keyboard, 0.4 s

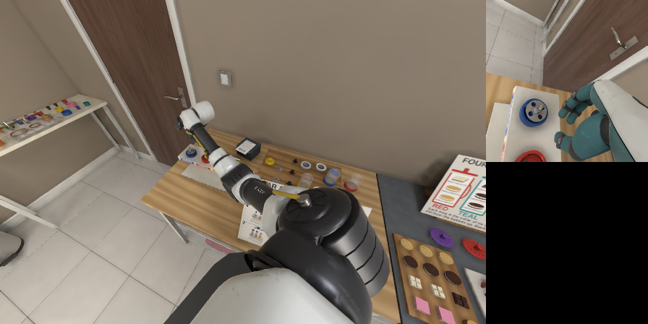R -233 520 633, 0 100 1, -66 0 75, 19, tips 15 31 124, 23 65 125, 6 64 125, -10 40 65, -21 39 59. Base. Head -49 47. Camera 757, 0 73 68, 100 0 0

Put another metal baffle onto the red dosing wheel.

> d91 r8 w12 q11 z4
